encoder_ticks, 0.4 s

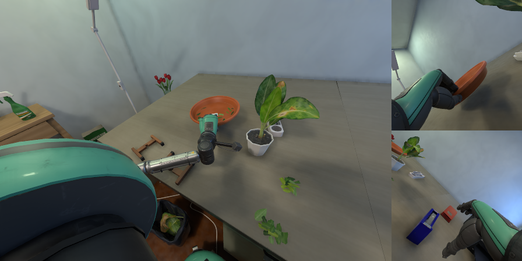R joints -2 29 58 120 89 -80 -44, 409 -452 942, 52 16 -84, 74 40 54, 96, tips 15 -12 123, 21 106 124, 4 106 125, -13 107 122, -28 104 102. L joints 8 53 -21 123 -39 -73 87, 543 370 846, 62 42 -66, -54 -37 -75, 0, tips 14 -41 124, 17 -54 126, 4 -53 126, -12 -58 120, -27 -56 109. Torso joints 179. Base. Head 43 31. Camera 156 61 1233, 50 58 -64, 67 -73 -14
2021,2380,2712,3417,3061,1137,1549,96,15,-12,123,21,106,124,4,106,125,-13,107,122,-28,104,102,2143,2653,1804,3447,1604,1221,3037,0,14,-41,124,17,-54,126,4,-53,126,-12,-58,120,-27,-56,109,179,0,0,2048,2538,2406

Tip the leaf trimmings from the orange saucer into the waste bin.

2021,2380,2713,3418,3061,1137,1549,96,15,-12,123,21,106,124,4,106,125,-13,107,122,-28,104,102,2145,2656,1805,3452,1603,1218,3034,0,19,-73,107,19,-34,117,5,-42,120,-12,-58,120,-27,-56,109,179,0,0,2048,2538,2406
